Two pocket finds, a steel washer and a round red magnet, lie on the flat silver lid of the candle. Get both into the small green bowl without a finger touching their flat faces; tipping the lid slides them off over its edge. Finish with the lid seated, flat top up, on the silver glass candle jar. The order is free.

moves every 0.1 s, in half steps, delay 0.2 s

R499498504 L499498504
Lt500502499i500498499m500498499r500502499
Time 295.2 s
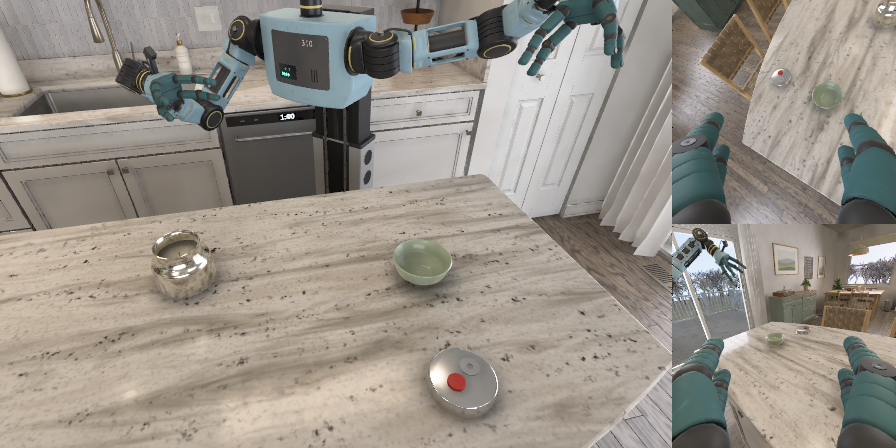C537 R415575471581507441441505419112t519434631i519566631m481566631r481434631e390617562 L594544420464573442440529574112t519566631i519434631m481434631r481566631e595552509

Lt500510495i500490495m500490495r500510495
Lt500520489i500480489m500480489r500520489
Lt500524484i500476484m500476484r500524484
Lt500518487i500481486m500481486r500519486
hold
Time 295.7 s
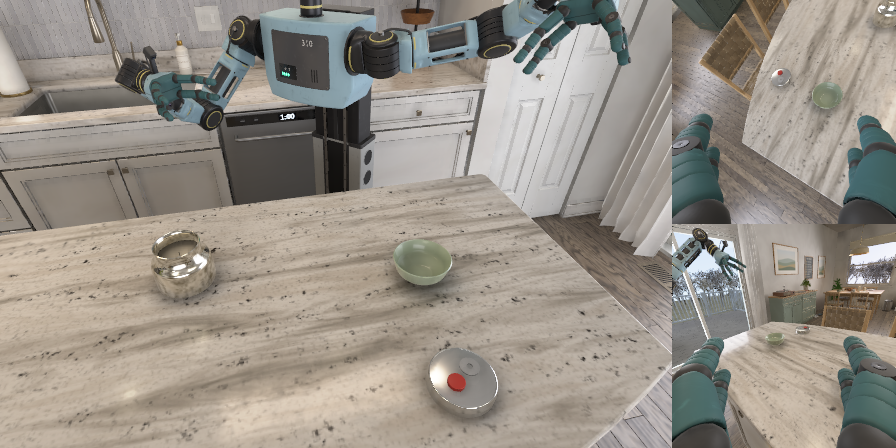C537 R415575471581507441441505419112t519434631i519566631m481566631r481434631e390617562 L594544420464573442440529574112t519581624i519421625m481421625r481579625e594552509

hold
hold
L499500502t500499501i500501500m500501500r500499500
L493504495499498502500t500488508i500506504m500506504r500494504
L485512483499494502500i500506504m500506504r500494504
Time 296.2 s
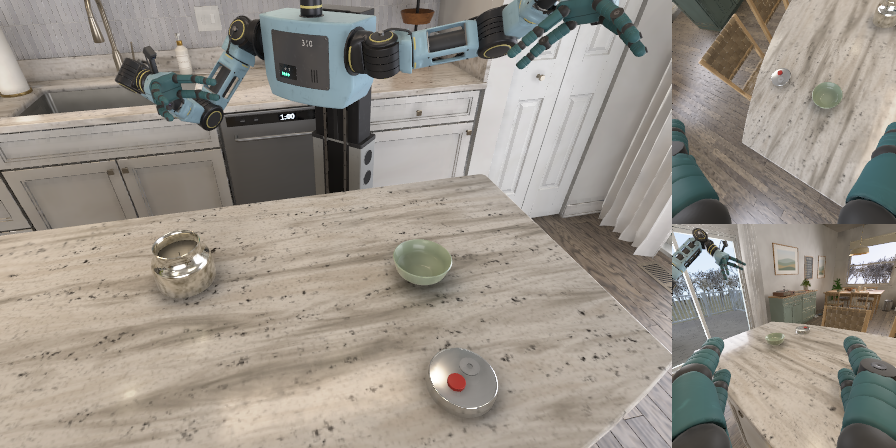C537 R415575471581507441441505419112t519434631i519566631m481566631r481434631e390617562 L594544420464573442440529574112t519594613i519408615m481408615r481592615e594552509

L472524463499488504500i500506503m500506503r500494503
L460538443500484506500i500505503m500505503r500495503
R499500502 L449550423498478510500t500498501i500507504m500507504r500493504
L439558411497472512500t500501499i500501501m500501501r500499501
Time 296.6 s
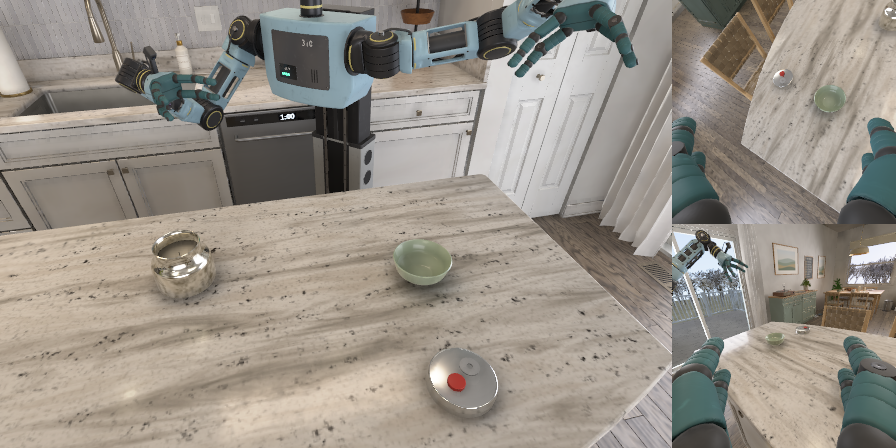C537 R415575471581507441441505419112t519434631i519566631m481566631r481434631e390617562 L591547416465573441436528572112t519583621i519416620m481416620r481584620e595552508

L434562402497468512500t500500499
L432564402497466514500i500499499m500499499r500501499
L432566402497464514500
L432566402496462516500t500501500
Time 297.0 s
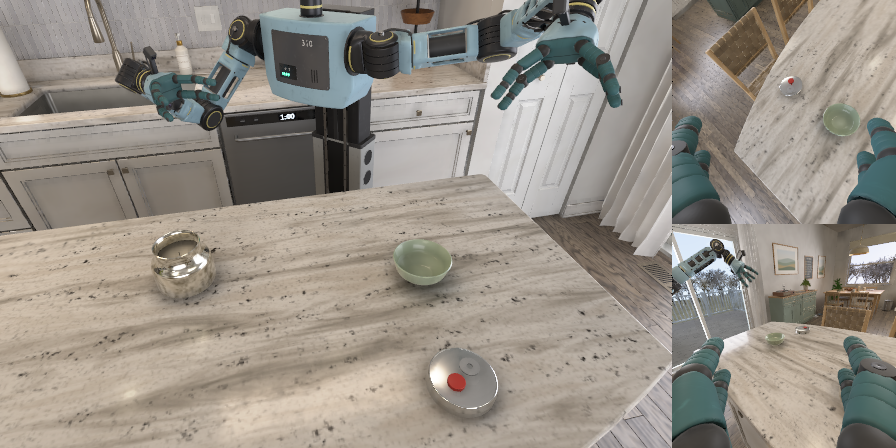C537 R415575471581507441441505419112t519434631i519566631m481566631r481434631e390617561 L582557401471571436424524561112t519582621i519418621m481418621r481582621e594554505

L430566401496462516500
L431564399496462516500
L431564399496462516500
L431564399496462516500
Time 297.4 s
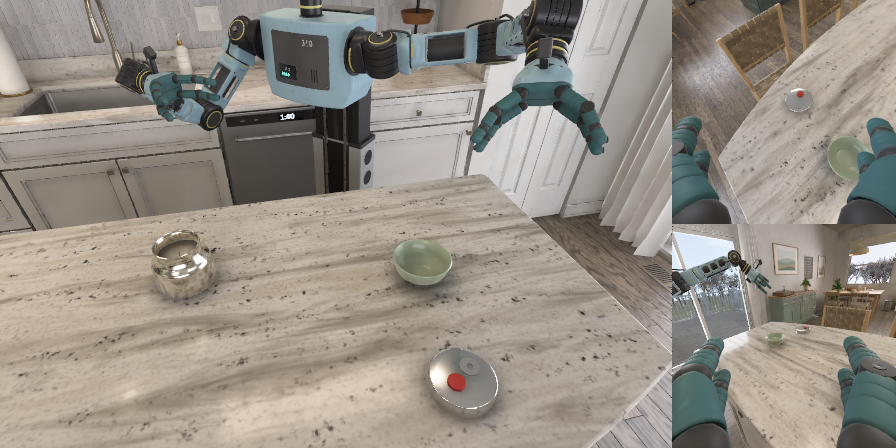C537 R415575471581507441441505419112t519434631i519566631m481566631r481434631e390617562 L570568383479568430411517543112t519582621i519418621m481418621r481582621e592554496

L431566399496464516500
L431566399497464514500
L432564402495466513500
L435562405496466511500
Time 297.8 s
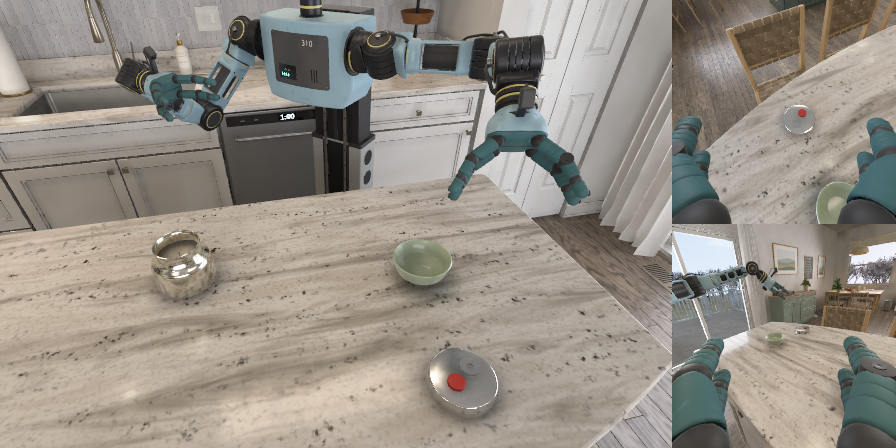C537 R415575471581507441441505420112t519434631i519566631m481566631r481434631e390617562 L559579366488566426403509523112t519582621i519418621m481418621r481582621e585559481

L443554417496472509500e414546420
L450544431497476507500e418530435
L464530451496484505500
L474520468497488501500
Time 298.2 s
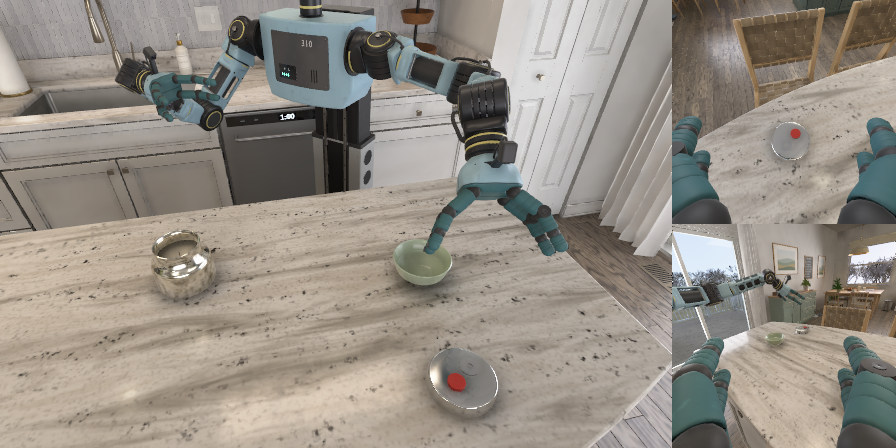C537 R415575471581507441441505420112t519434631i519566631m481566631r481434631e390617562 L549590350497565424400502506112t519582621i519418621m481418621r481582621e572569466

L487510484
hold
hold
hold
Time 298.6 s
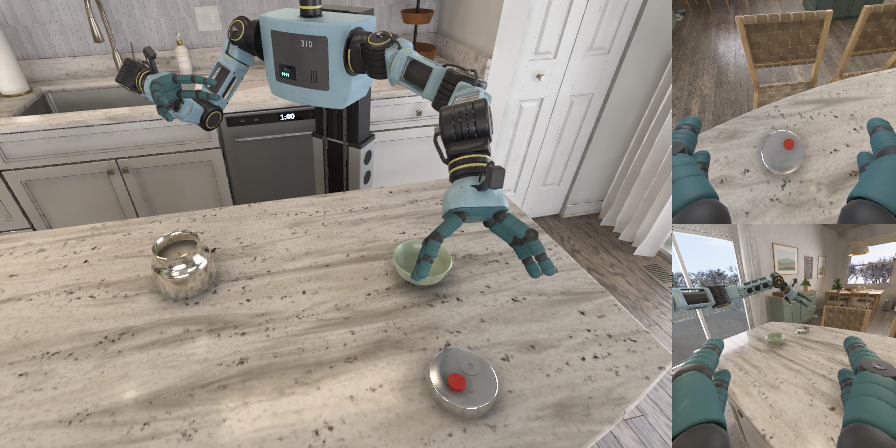C537 R415575471581507441441505420112t519434631i519566631m481566631r481434631e390617562 L545594344500565424400500500112t519582621i519418621m481418621r481582621e563571460

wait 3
L500494506
L500494506499500502500
hold
hold
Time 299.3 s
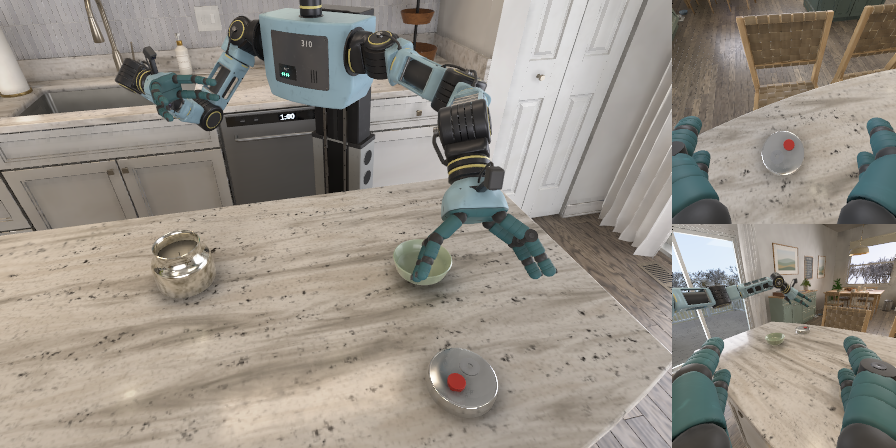C537 R415575471581507441441505419112t519434631i519566631m481566631r481434631e390617562 L545594344501564423400500499112t519582621i519418621m481418621r481582621e563571460

hold
R499504504 L500502504
R500514504e501514498 L500512504e496516499
R500530504e501530498 L499528504e496532499
R500546504e501546498 L499546504e496548499
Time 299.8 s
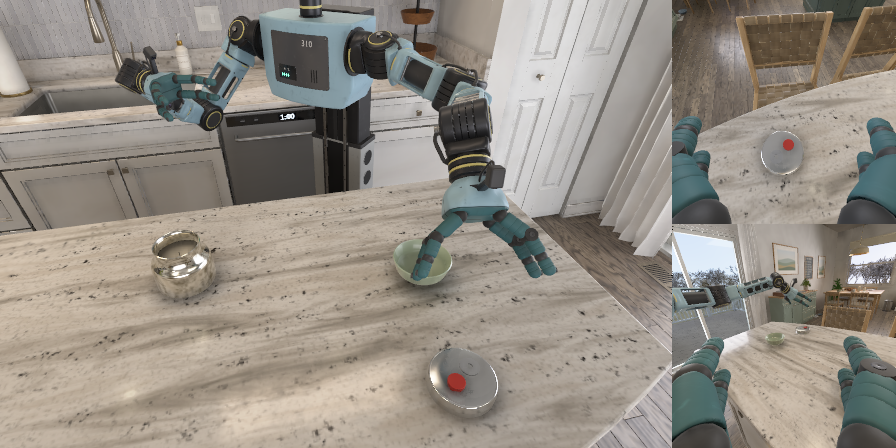C537 R415575471581507441441505419112t519434631i519566631m481566631r481434631e390617562 L545593344500564423400500499112t519582621i519418621m481418621r481582621e563571460

R499560502e502554501 L499560504e496556499
R499564502e503556503 L499562504e498558499
R499560504e502554501 L500556504e498556499
R499552504e501552498 L500548504e496554499
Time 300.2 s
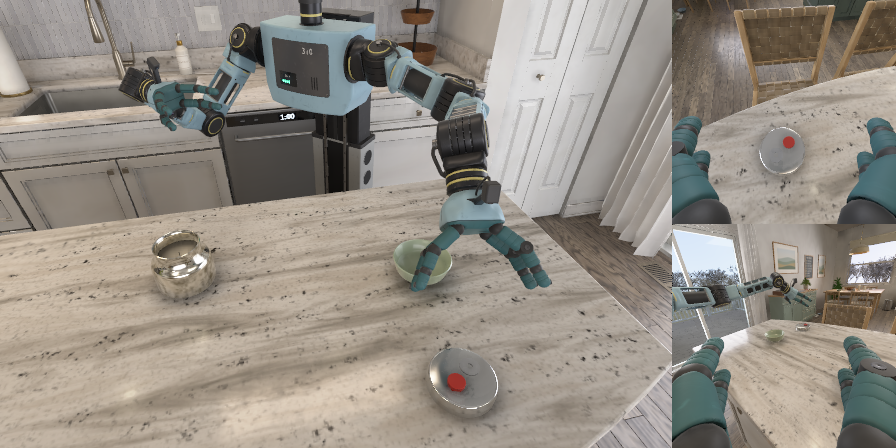C537 R415582471581507441441505419112t519434631i519566631m481566631r481434631e390624562 L545600344500564423400500499112t519582621i519418621m481418621r481582621e563578460

R499550504e499552497 L500548504e496552499
R499550504e499552497 L499550504e494554498
R500552504e499552497 L499552502e494554498
R500552504e499552497 L499550504e494554498
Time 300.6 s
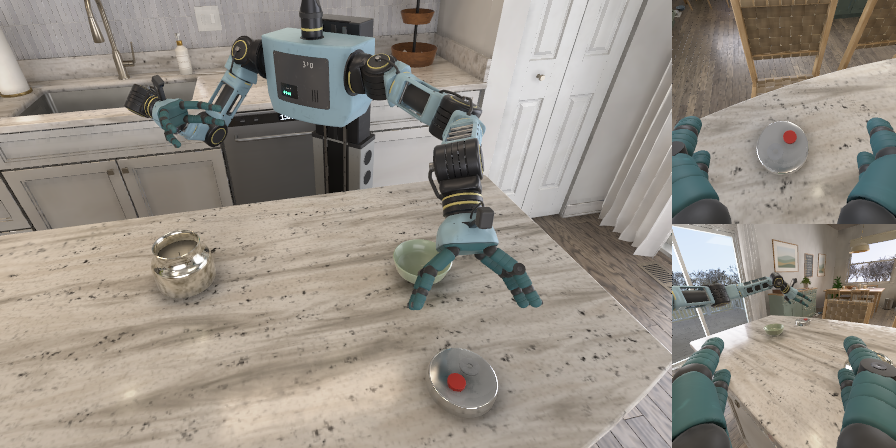C537 R415592471581507441441505419112t519434631i519566631m481566631r481434631e391633562 L545610344500564423400500499112t519582621i519418621m481418621r481582621e564587460

R501544503e498550495 L499542504e495552496
R499532502e497540492 L499528504e495544496
hold
R499504504
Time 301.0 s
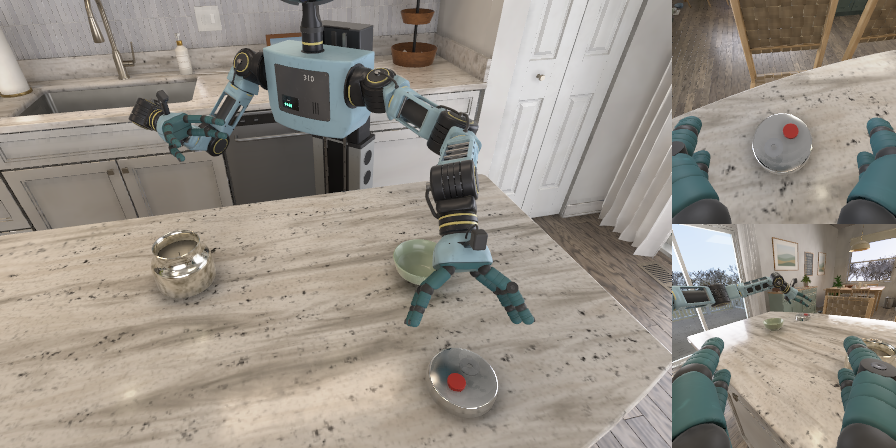C537 R415601471581507441441505419112t519434631i519566631m481566631r481434631e390642562 L545619344500564423400500499112t519582621i519418621m481418621r481582621e563596460

hold
L500500504
hold
hold
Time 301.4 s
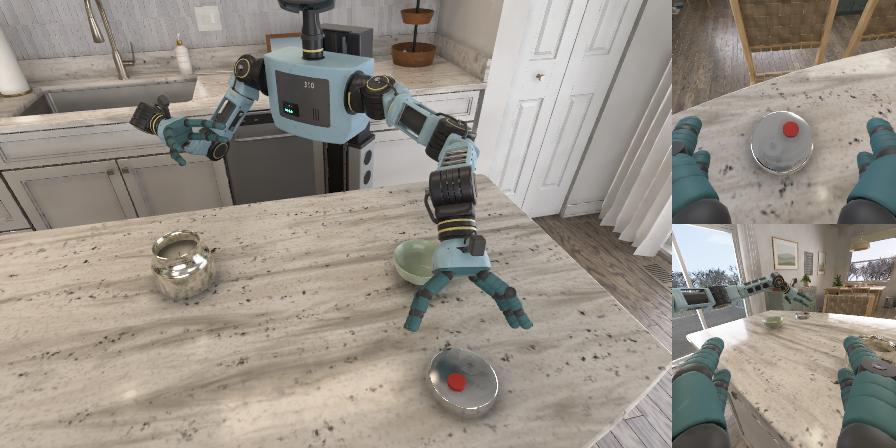C537 R415602471581507441441505419112t519434631i519566631m481566631r481434631e390644562 L545621344500564423400500499112t519582621i519418621m481418621r481582621e563599460

L500508500t500496502i500505504m500505504r500495504
L500520494t500490506i500506504m500506504r500494504
L501540486t500491506
L503556477t500496503i500505503m500505503r500495503
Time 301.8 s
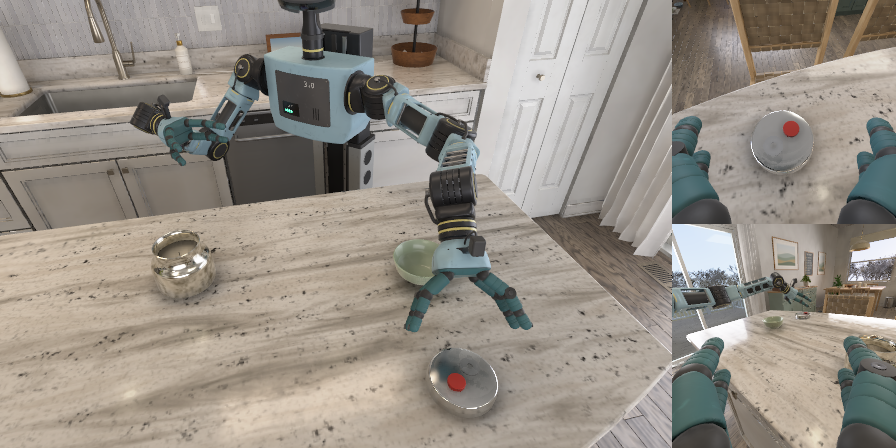C537 R415602471581507441441505419112t519434631i519566631m481566631r481434631e390644562 L545621344500564423400500499112t519581622i519419622m481419622r481581622e563599460

L504562474499500497500t500498502i500504503m500504503r500496503
L502558475i500504503m500504503r500496503
L500548478t500494502i500505502m500505502r500495502
L500538483t500499500i500502501m500502501r500498501
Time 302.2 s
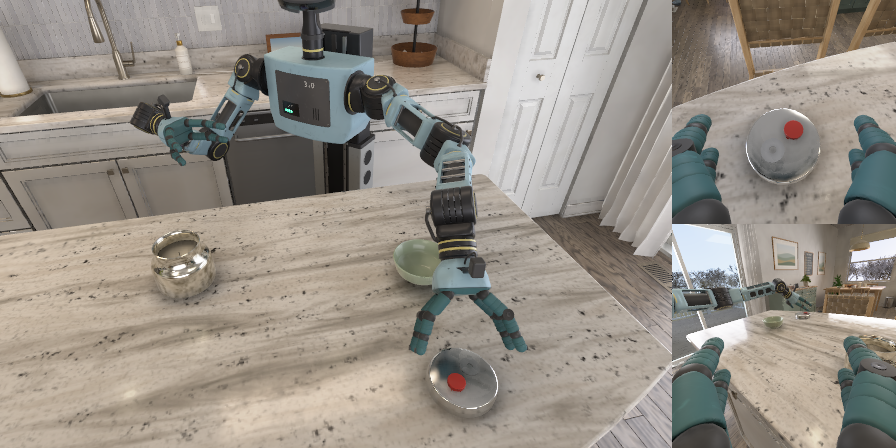C537 R415602471581507441441505419112t519434631i519566631m481566631r481434631e390644562 L545629340500564423400500499112t519574627i519425626m481425626r481575626e559601458

L500528489500500500500
L499518493i500499500m500499500r500501500
hold
hold
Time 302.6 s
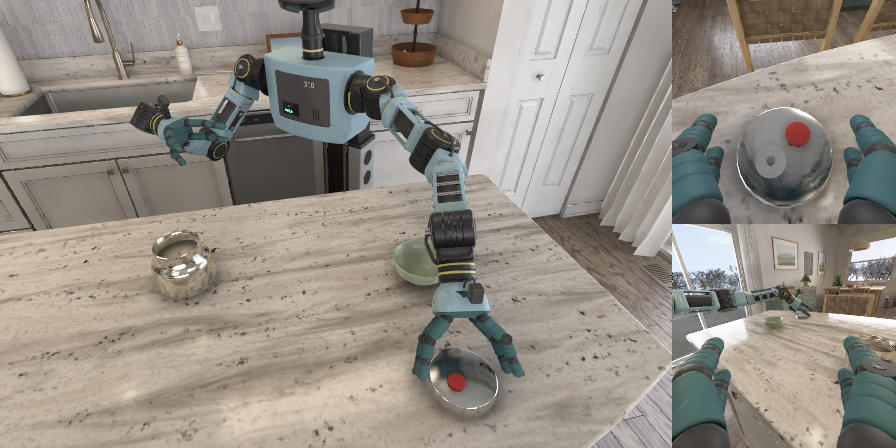C537 R415602471581507441441505419112t519434631i519566631m481566631r481434631e390644562 L546637336501564423400501500112t519571628i519429628m481429628r481571628e553603455

hold
hold
Lt500489503i500512503m500512503r500488503
hold
Lt500492503i500509503m500509503r500491503
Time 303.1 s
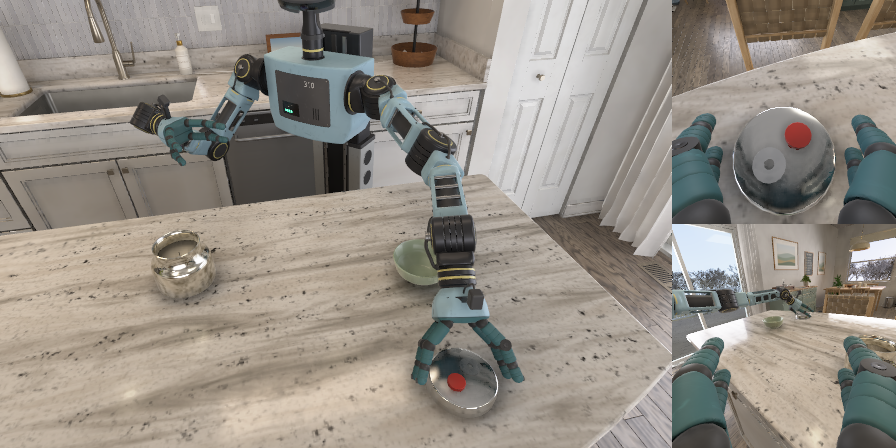C537 R415602471581507441441505419112t519434631i519566631m481566631r481434631e390645562 L545638336501564423400500500112t519571628i519428628m481428628r481572628e551603455

Lt500492501i500508501m500508501r500492501
Li500507501m500507501r500493501
hold
Lt500499500i500503501r500495501
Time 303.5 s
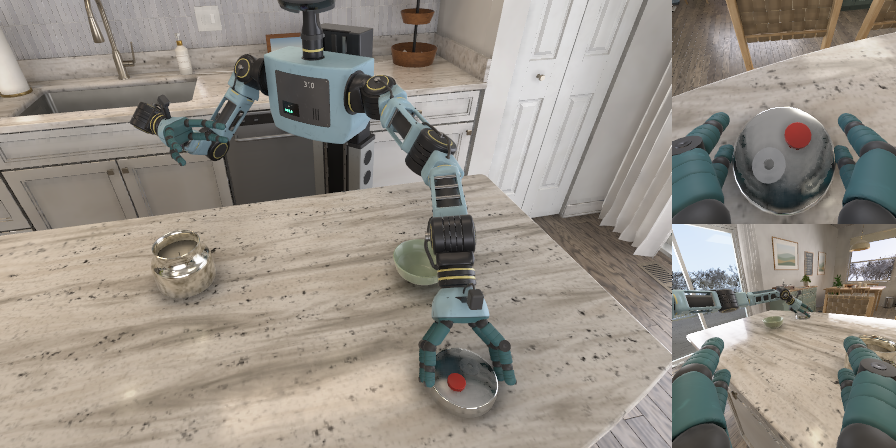C537 R415602471581507441441505419112t519434631i519566631m481566631r481434631e390645562 L545638336501564423400500500101t519558631i519441631m481441631r481559631e551603455

Lt500493502i500513502m500515503r500485503
Lt500486502i500523502m500526503r500474503
Lt500485501i500524501m500529502r500471502
Li500515500m500527502r500473502
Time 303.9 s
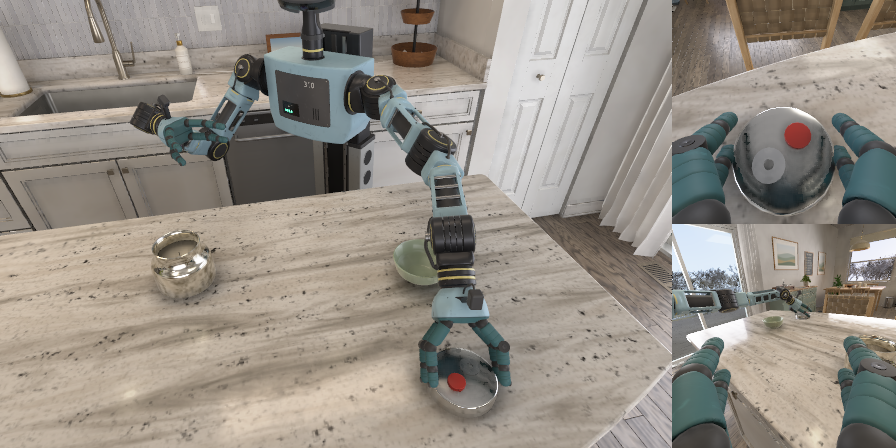C537 R415602471581507441441505419112t519434631i519566631m481566631r481434631e390645562 L545638336501564423400500500085t519552632i519450633m481442631r481558631e551603455

Lt500511498i500483498m500504500r500496500
Li500479498r500495500
Lm500505500r500494500
Lm500507500r500493500
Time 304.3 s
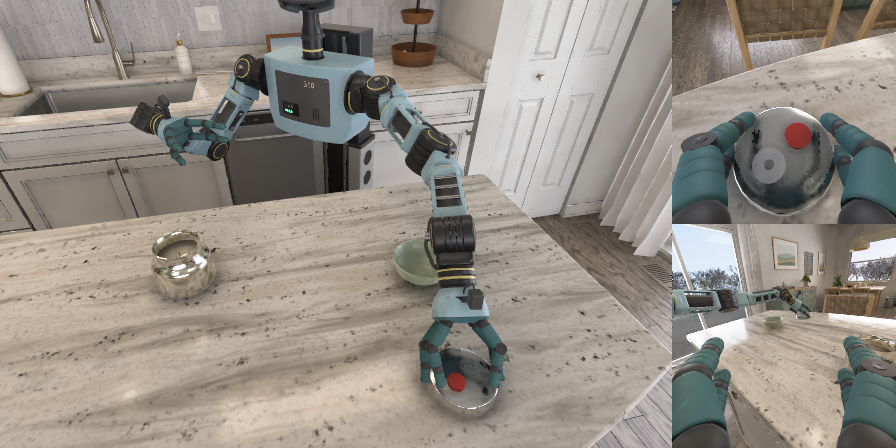C537 R415602471581507441441505419112t519434631i519566631m481566631r481434631e390645562 L545638336501564423400500500072t519547632i519459633m481442631r481558631e551603455

Lt500501500m500508501r500492501
L500494504m500509501r500491501
L500490504m500509501
L500484504m500510502r500490502
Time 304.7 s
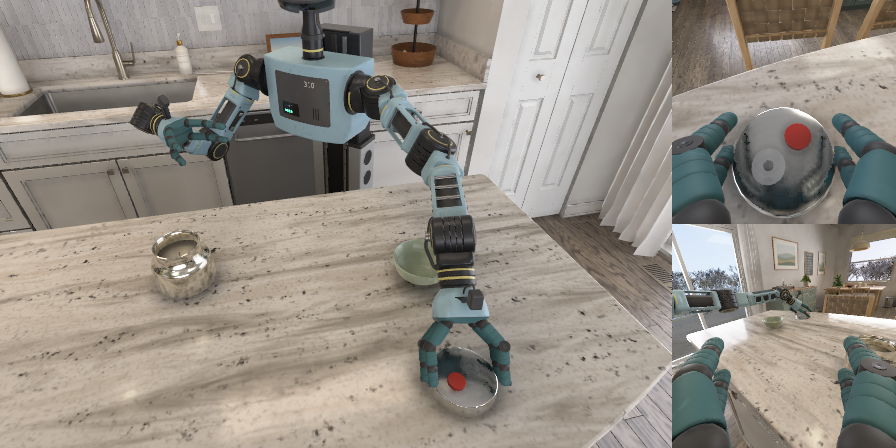C537 R415602471581507441441505419112t519434631i519566631m481566631r481434631e390645562 L545638336501564423400500500091t519554631i519447632m481442630r481558630e551603455

L500476506m500511502r500489502
L498466510m500512502r500488502
L499456514
L501450520m500513503r500487503
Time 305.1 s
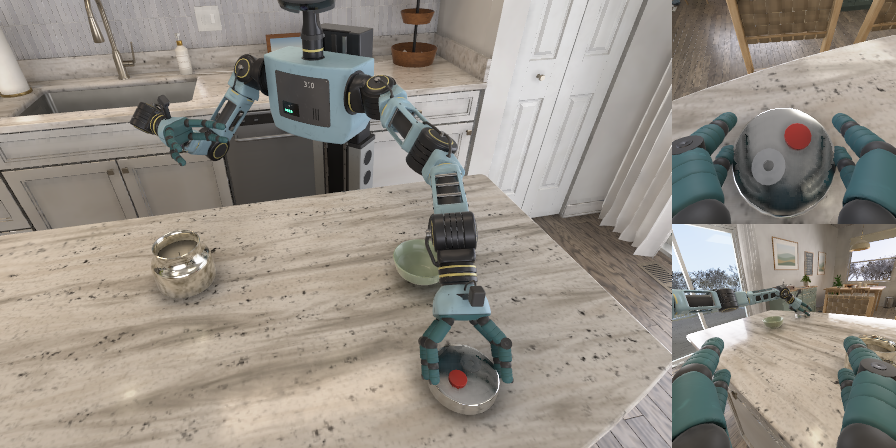C537 R415602471581507441441505419112t519434631i519566631m481566631r481434631e390645562 L545636336501564423400500500091t519554631i519447631m481442630r481558630e551603455

L501450524m500514503r500486503
L501458524m500515503r500485503
L499470519
L499482514m500516502r500484502
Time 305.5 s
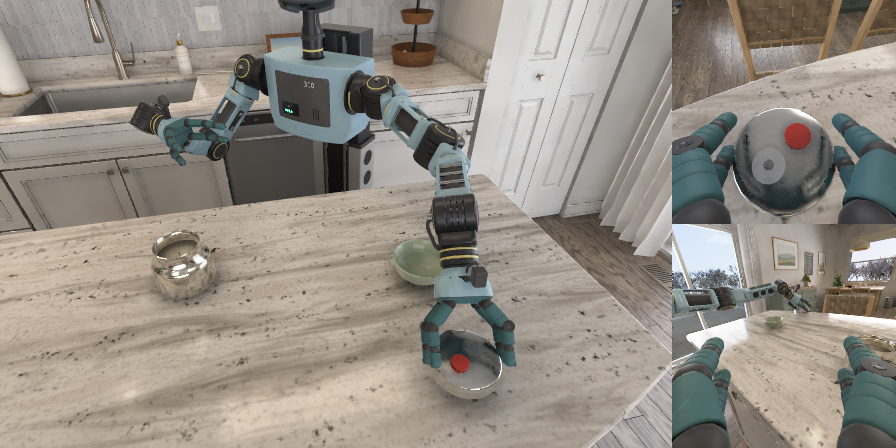C537 R415602471581507441441505419112t519434631i519566631m481566631r481434631e390645562 L545629338501564423400500499091t519554631i519447631m481442630r481558630e556601456

Lm500517502r500483502
hold
Lm500518502r500482502
Lr500481502
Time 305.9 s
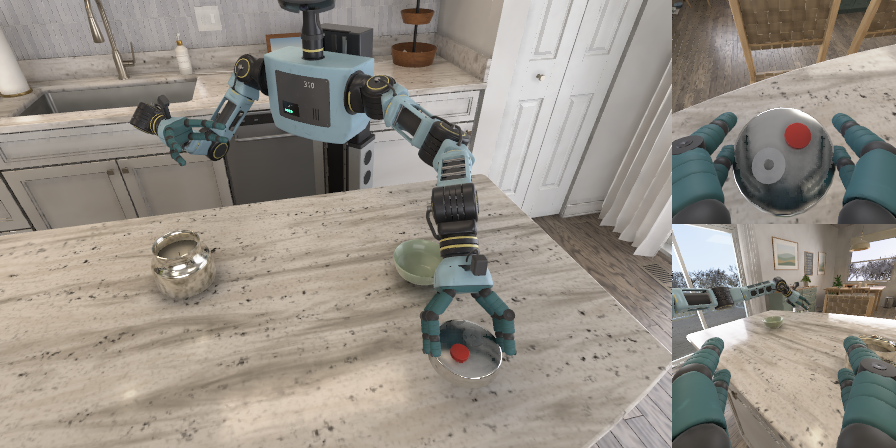C537 R415602471581507441441505419112t519434631i519566631m481566631r481434631e390645562 L545626340501564423400500499091t519554631i519447631m481442630r481558630e559600457

Lm500519502
L500496504m500520502r500480502
L500494511r500479502
L501490518500502500500m500521502
L502486533500506500500m500522502r500478502
L504482549500508500500r500477502
L505480569500514500500m500523502
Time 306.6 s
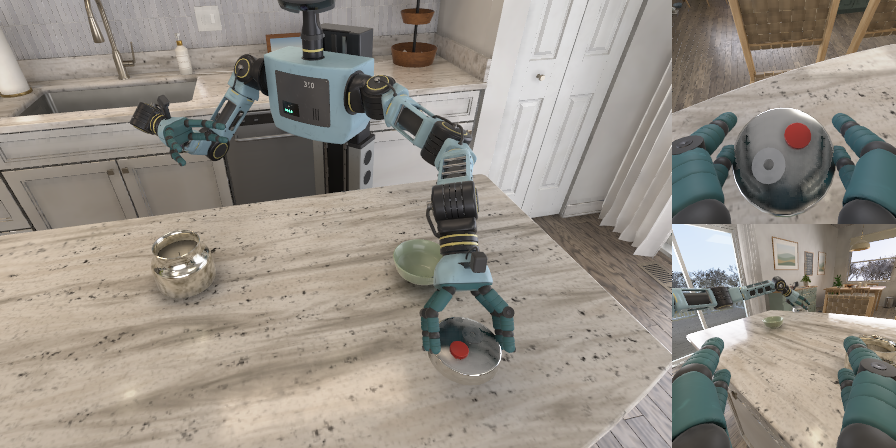C537 R415602471581507441441505419112t519434631i519566631m481566631r481434631e390645562 L546625341500564423400501500091t519554631i519447631m481443630r481557630e560600458

L507478585500518500500m500524502r500476502
L508478604500524500500
L505478621502528501500m500525502r500475502
L507482634502532501500r500474502
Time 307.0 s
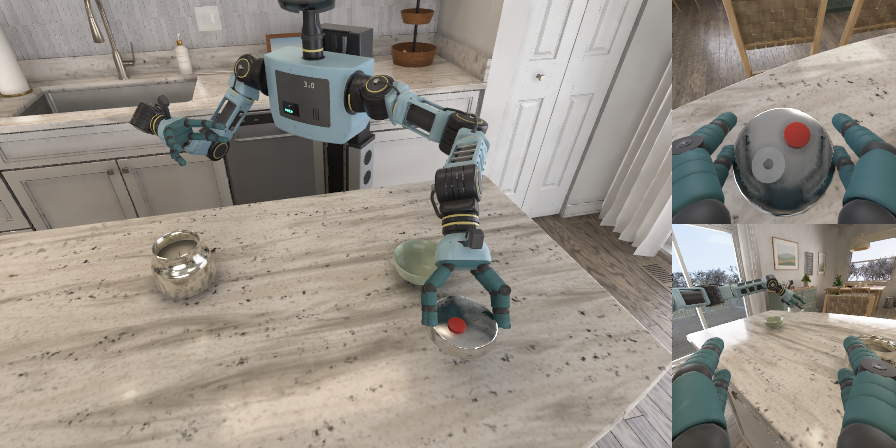C537 R415602471581507441441505419112t519434631i519566631m481566631r481434631e390645562 L547622352495564423400501508092t519554631i519447631m481443630r481557630e572598466

L506486640504534501500m500526502
L508492641504534501500m500527502r500473502e555424621
L508494641504534501500e542442620
L509498639504534501500m500528501r500472501
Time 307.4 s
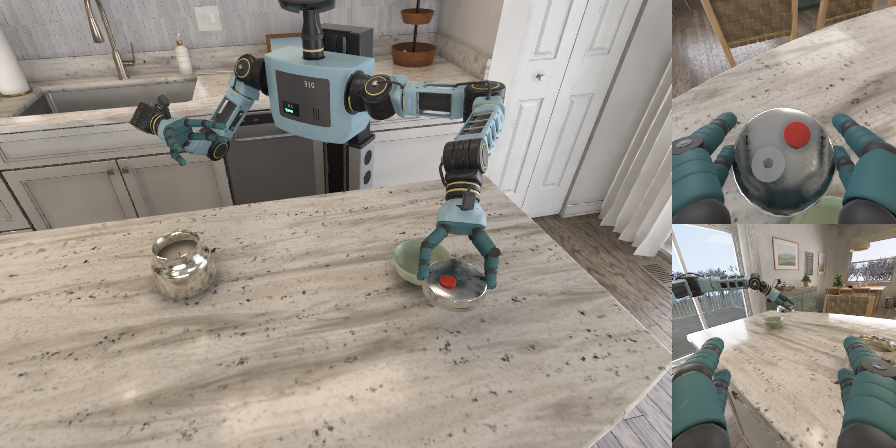C537 R415602471581507441441505419112t519434631i519566631m481566631r481434631e390644562 L548620374482563425403501525092t519554631i519446631m481443630r481557631e586585483

L508500635502532501500
L508502624502528501500m500529501r500471501
L505504610501524503500m500530501r500470501
L505506590503520503500
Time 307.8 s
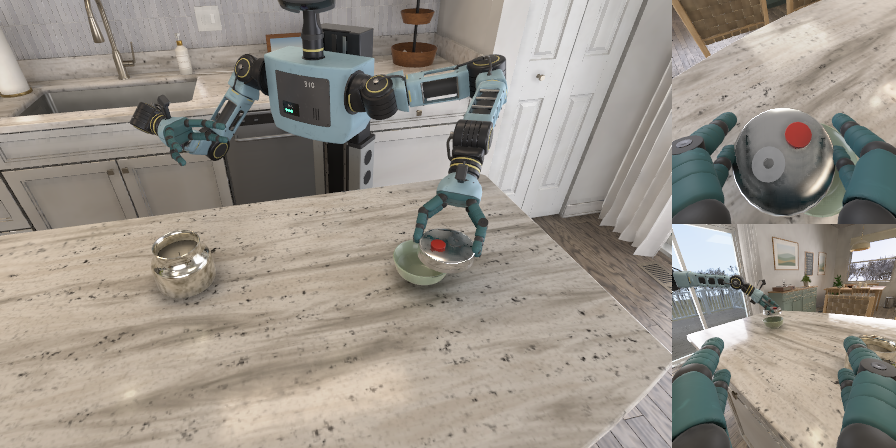C537 R415602471581507441441505419112t519434631i519566631m481566631r481434631e390644562 L549619396469564430409501542092t519554631i519446631m481443630r481557631e593576504

R499500502 L503506572502516501500m500531501r500469501
L503504553502512501500
L500502537502508501500m500532501r500468501
L500500522
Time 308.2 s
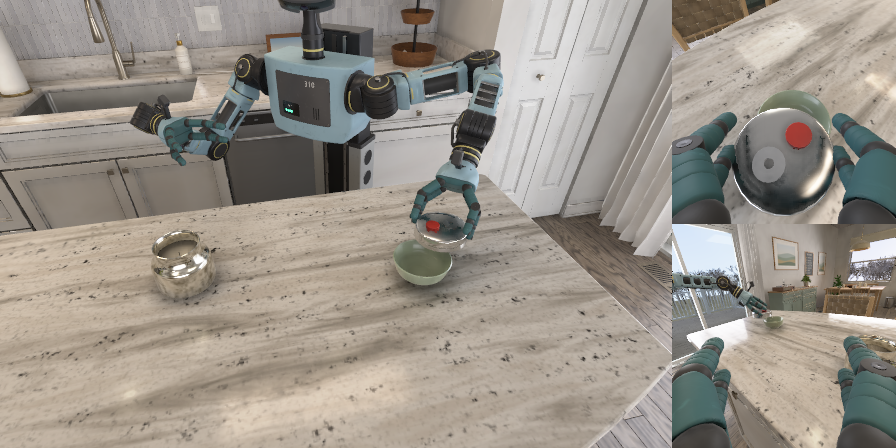C537 R415602471581507441441505419112t519434631i519566631m481566631r481434631e390644562 L550621411461564434414501551092t519554631i519446631m481443630r481557631e595577519

Lm500533500r500467500
Lr500466500
Lm500534500
Lr500465500
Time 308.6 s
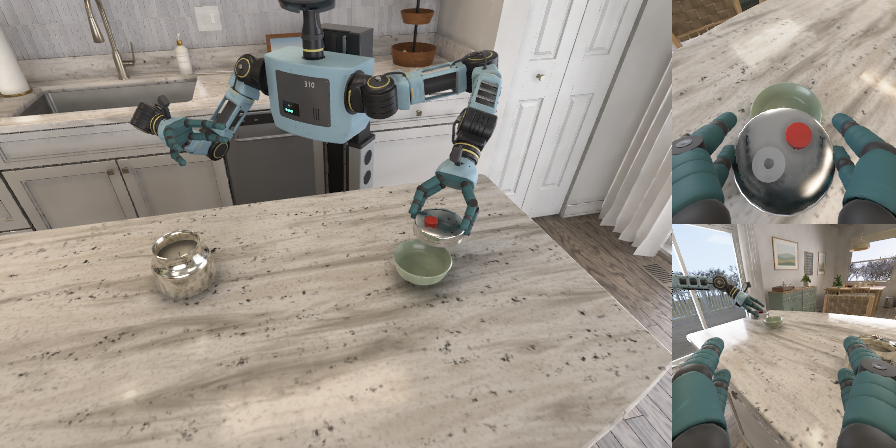C537 R415603471581507441441505419112t519434631i519566631m481566631r481434631e390644561 L550621414459564435415500553092t519554631i519446631m481443630r481557631e595578523

Lm500535500
Lr500464500
L497498503501500498500m500536500
L495500502506500496500r500463500
L491500501509500493500m500537499r500463499
L491500501514500491500r500462499
L494496500518500488500m500538499
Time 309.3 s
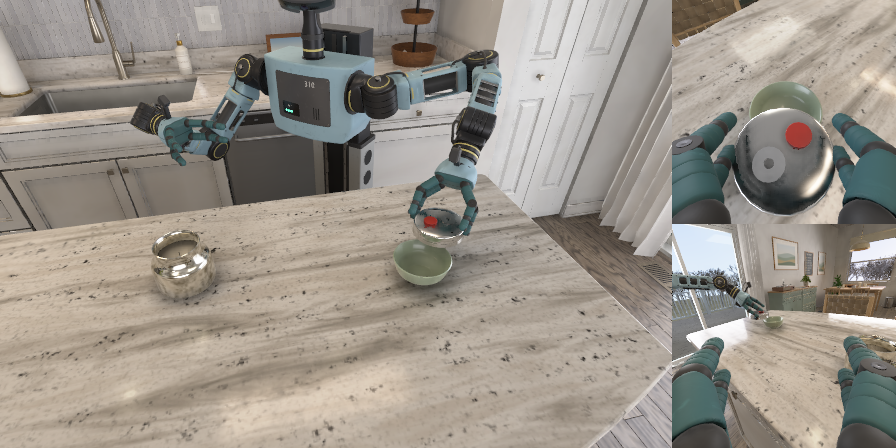C537 R415603471581507441441505419112t519434631i519566631m481566631r481434631e390644562 L550621414460566437415500553092t519554631i519446631m481443630r481557631e595578523

L496494500520500489500r500461499
L496494499520500487500m500539499
L496494499520500487500
L497494497520500487500m500540499r500460499
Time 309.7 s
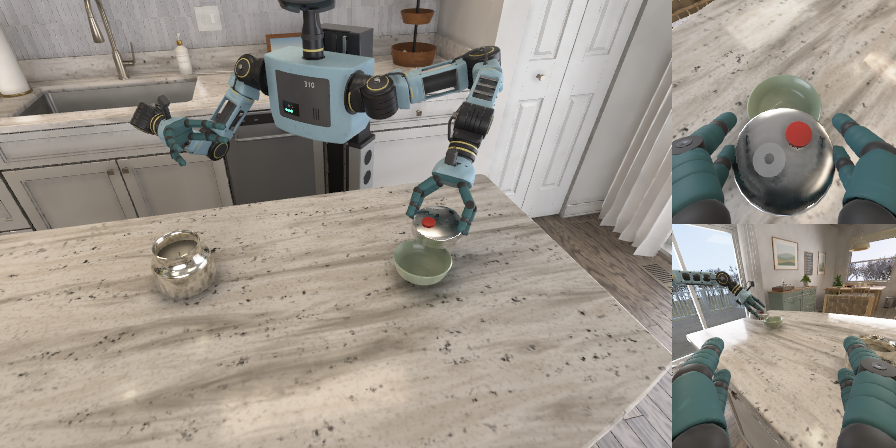C537 R415603471581507441441505419112t519434631i519566631m481566631r481434631e390644562 L549621414464575444416500554092t519554631i519446631m481443630r481557631e594574518

L496494499520500487500m500540498r500460498
L496494499520500487500m500541498r500459498
L495494496520500487500
L495496496520500487500m500542498e493506452
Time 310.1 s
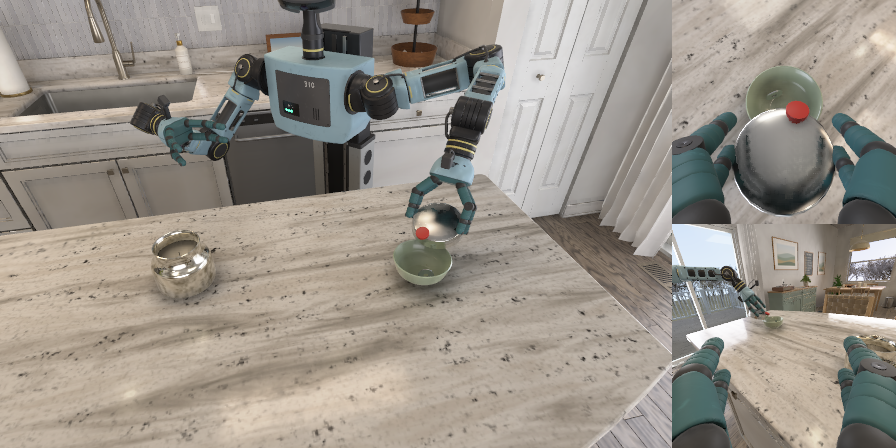C537 R415603471581507441441505420112t519434631i519566631m481566631r481434631e390644562 L548621413470583453416500554092t519554631i519446631m481443630r481557631e593572511

L497496497517500490500
L496496499512500492500r500458498
L497496501509500495500
Lm500543498
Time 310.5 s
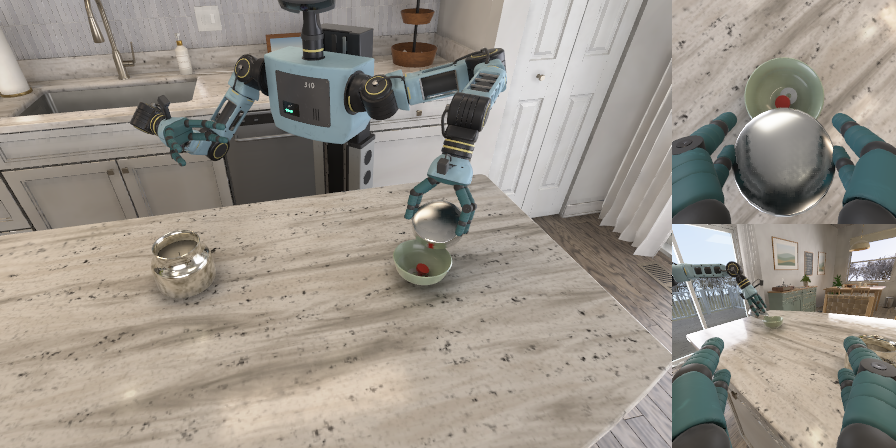C537 R415603471581507441441505420112t519434631i519566631m481566631r481434631e390645562 L548621413476590463416500554092t519554631i519446631m481443631r481557631e592572504

Lr500457498
hold
Lm500544498
Lr500456498
L497498503
L488492502m500545498
L476486501497502501500
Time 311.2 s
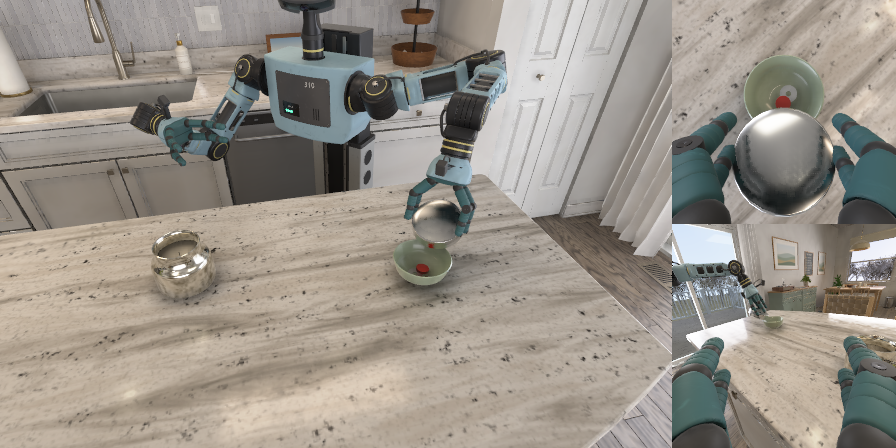C537 R415603471581507441441505419112t519434631i519566631m481566631r481434631e390645562 L548621412478591466416500554092t519554631i519446631m481443631r481557631e591572501

L451476500495504502500r500455498
L423470499493506506500
L397466498491510507500m500546497
L379464497490512509500r500454497
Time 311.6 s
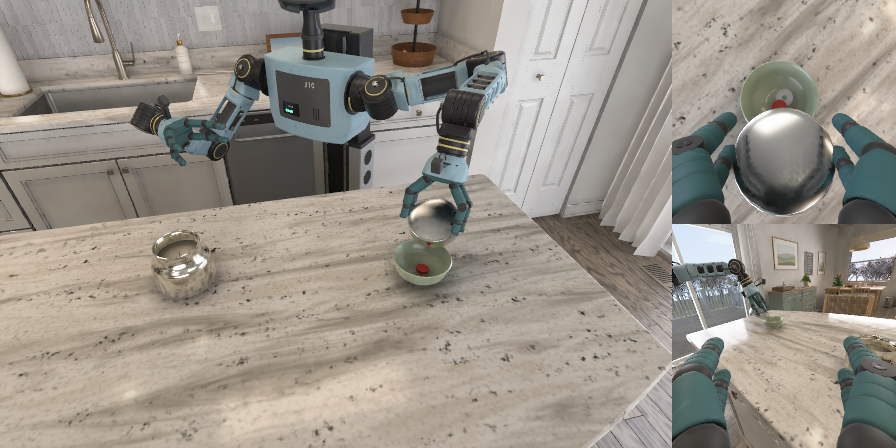C537 R415603471581507441441505419112t519434631i519566631m481566631r481434631e390645562 L544619412477591465416500554092t519554631i519446631m481444631r481557631e591573500

L370468497489514511500
L366470496488514513500
L364476495486514514500
L363478497486514514500
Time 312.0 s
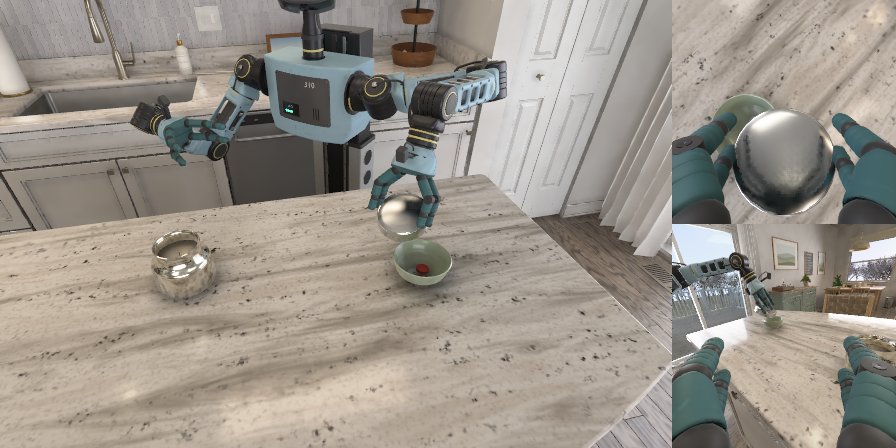C537 R415603471581507441441505420112t519434631i519566631m481566631r481434631e390645562 L526613411472588462420500559092t519554631i519446631m481444631r481557631e589576491

L361482496486514514500
L361484496486514514500e423602402
L361486496486514514500e407588409
L361488496486514514500
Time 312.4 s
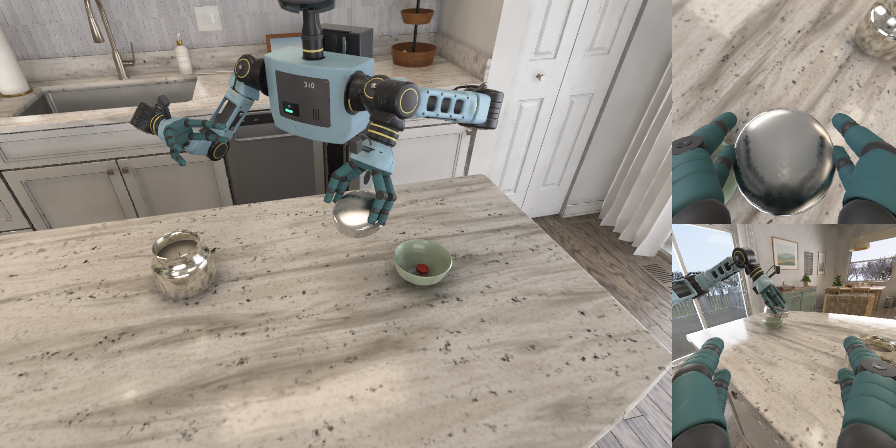C537 R415603471581507441441505420112t519434631i519566631m481566631r481434631e390645562 L503610410462583459425498566092t519554631i519446631m481444631r481557631e582589476

L361490498486514514500
L361492498486514514500
L361494498487514512500
L361494496487514512500
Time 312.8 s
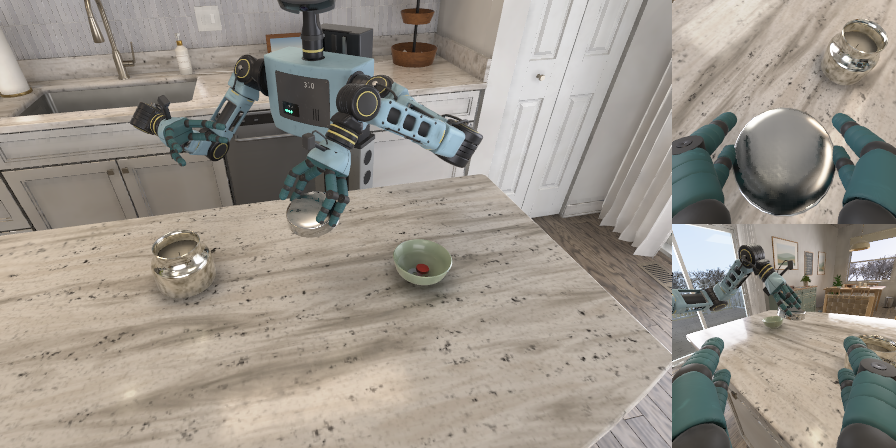C537 R415603471581507441441505420112t519434631i519566631m481566631r481434631e390645561 L480608409453577457430498572092t519554631i519446631m481444631r481557631e566603462

L364496495487514512500
L370498495487512512500
L387498498487510510500
L404498498490508509500
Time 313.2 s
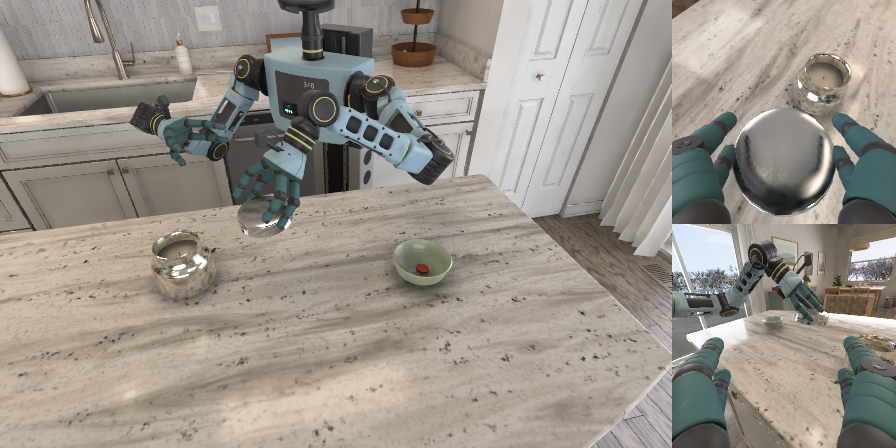C537 R415603471581507441441505420112t519434631i519566631m481566631r481434631e390645562 L456607408445571456437499577092t519554631i519446631m481444631r481557631e548608454

L431500500493506506500
L452500500494504504500
L477500499
hold
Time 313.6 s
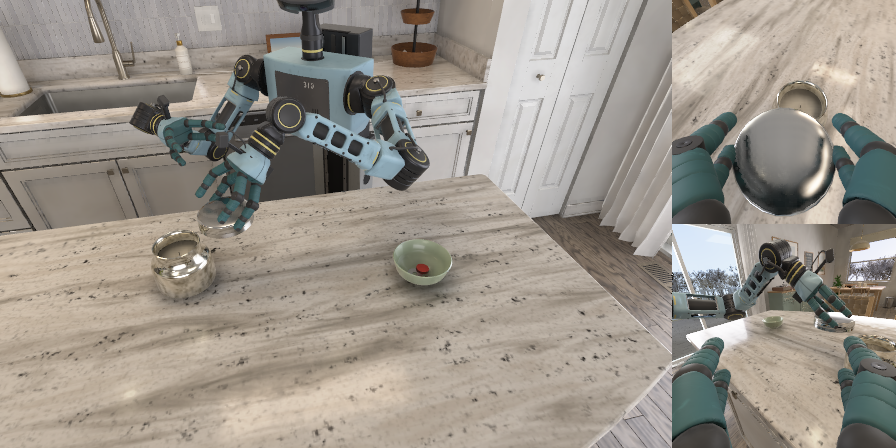C537 R415603471581507441441505419112t519434631i519566631m481566631r481434631e390645562 L438607408439566455441500580092t519554631i519446631m481444631r481557631e535609452

hold
hold
hold
hold
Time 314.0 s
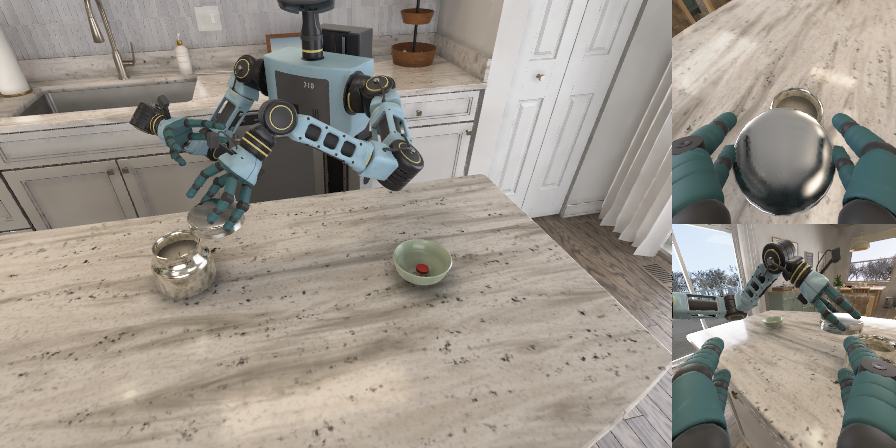C537 R415603471581507441441505419112t519434631i519566631m481566631r481434631e390645562 L435607407438564455441501581092t519554631i519446631m481444631r481557631e533609452

hold
L504500501
hold
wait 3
L490498498
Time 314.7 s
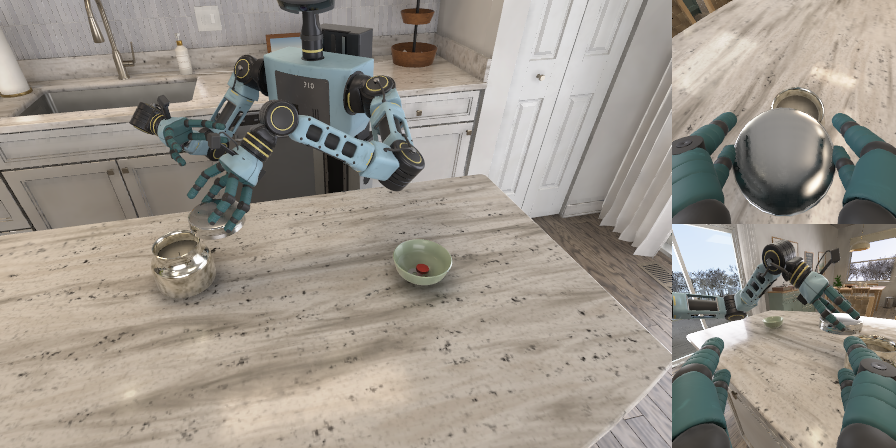C537 R415603471581507441441505419112t519434631i519566631m481566631r481434631e390645562 L435607407438564455441501581092t519554631i519446631m481444631r481557631e533609452

L479498494
L460498488
L443498481
L435500480
L434502478
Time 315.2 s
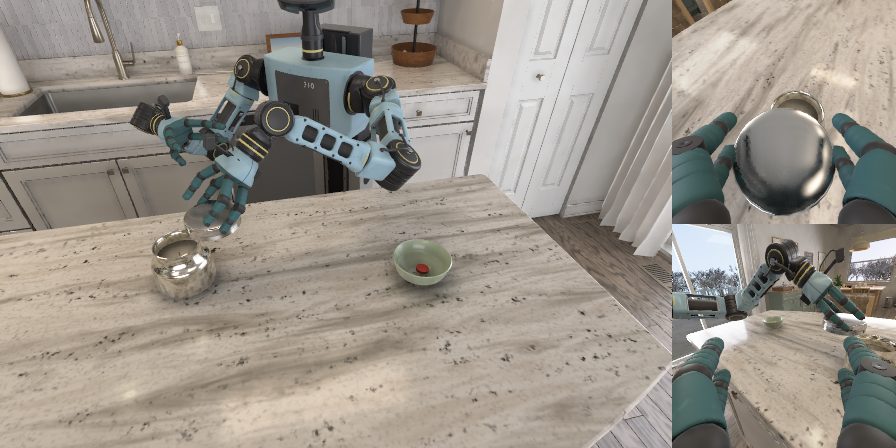C537 R415603471581507441441505419112t519434631i519566631m481566631r481434631e390645562 L432607406438564455441501581092t519554631i519446631m481444631r481557631e530609451

L439506480500500500500
L447510483
L461518489
L477524493
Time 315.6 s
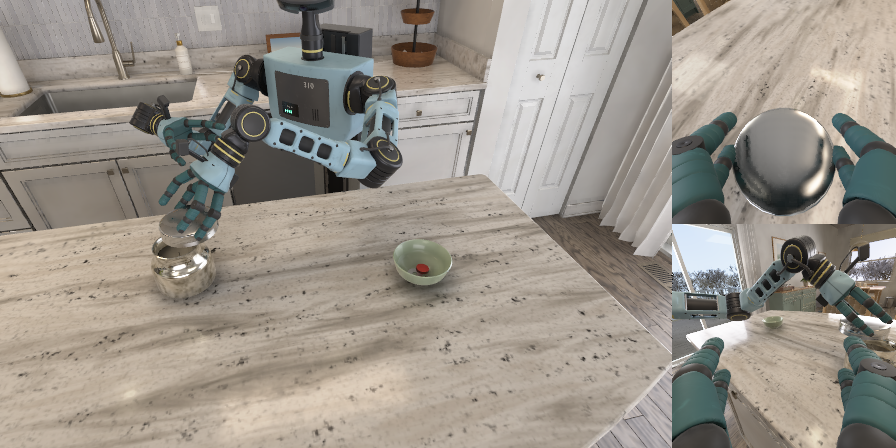C537 R414603471581507441441505419112t519434631i519566631m481566631r481434631e390645562 L421608402438565455441500581092t519554631i519446631m481444631r481557631e519606451

L488526497
L498526499499500502500
L499520502
L501514503
